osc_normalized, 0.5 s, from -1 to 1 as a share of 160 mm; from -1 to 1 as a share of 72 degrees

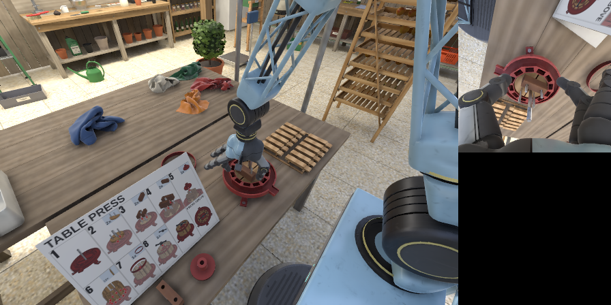R 495 -42 174, 4 -8 -100, 93 38 1, 91, tips 0 -59 176, 30 125 157, 0 56 178, -30 124 158. Camera 219 372 744, 46 -55 -70, -76 -65 2

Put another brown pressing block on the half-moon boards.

[-0.196, 0.829, 0.129, 0.035, 0.046, 0.708, -0.22, 0.000, 0.000, 0.000, 0.000, 0.000, 0.000, 0.000, 0.000, 0.000, 0.000, 0.000, 0.000]
